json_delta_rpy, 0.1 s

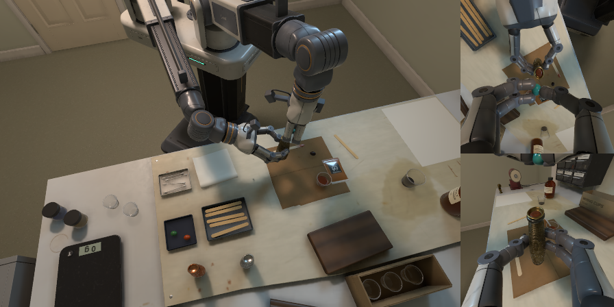R 349 572 115, -41 85 -34, 90 44 1, 20, tips 0 -19 144, 12 17 146, -12 19 146. L 349 585 205, -2 -1 -100, -97 -23 3, 4, tips 0 11 129, 12 -10 131, -12 -10 130. Camera 733 647 728, -41 -28 -87, -52 85 -3

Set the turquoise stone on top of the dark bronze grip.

{"right": {"position": {"x": -0.2, "y": 0.4, "z": -0.3}, "grip": 0.04}, "left": {"grip": 0.00}}
